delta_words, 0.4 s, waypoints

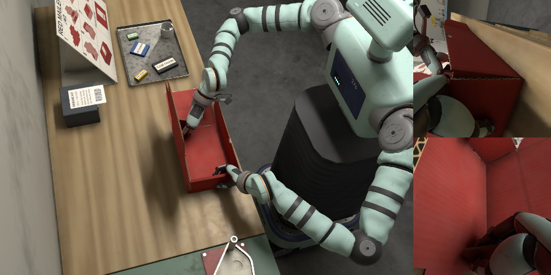R 10 1197 783, -28 96 10, -38 -2 -92, 0, tips 10 36 103, 18 45 104, 4 51 104. L 109 1184 578, -57 82 -11, 26 5 -96, 5, tips 11 -36 104, 18 -53 104, 4 -54 103. Base. Camera 1216, 5 85 53, 100 -6 0

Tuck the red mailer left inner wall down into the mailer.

R left 2 down 3 away 1 tipaway 0t502507497i499495498m500499500 L down 5 away 5 tipaway 1 cw 1 tipleft 1 close 5t499483492i499501500m500499500 B500500500
